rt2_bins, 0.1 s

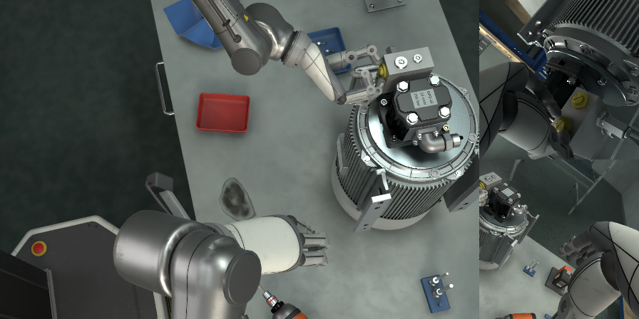R 556 -181 675, 0 0 -100, 100 0 0, 104, tips 9 -10 133, 25 112 135, 7 113 135, -11 113 131. L 840 122 475, 100 -3 0, 3 88 47, 10, tips 17 -32 122, 18 -69 124, 7 -47 80, -11 -44 71. Camera 519 -333 1492, 4 33 -94, 97 -22 -4

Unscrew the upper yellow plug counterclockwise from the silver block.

0 128 128 128 128 128 128 0 128 128 128 128 128 128 128 128 128 128 128 128 128 128 128 121 128 128 235 128 129 128 128 130 128 128 128 128 128 128 128
